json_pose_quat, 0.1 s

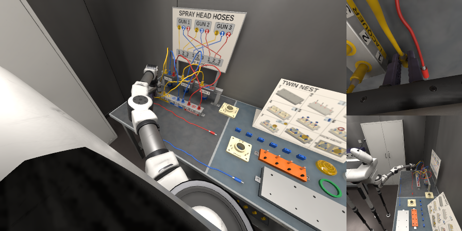R 737 535 36, 3 13 -99, -99 15 -1, 13. Base. Camera 237 42 595, 56 36 -75, 53 -85 0
{"arm": {"position": [0.737, 0.535, 0.036], "rotation": [0.053, -0.652, 0.755, 0.042], "gripper": 0.013}, "base": [0.000, 0.000, 0.000]}

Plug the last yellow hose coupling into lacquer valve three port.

{"arm": {"position": [0.719, 0.527, 0.051], "rotation": [0.080, -0.660, 0.747, 0.021], "gripper": 0.000}}
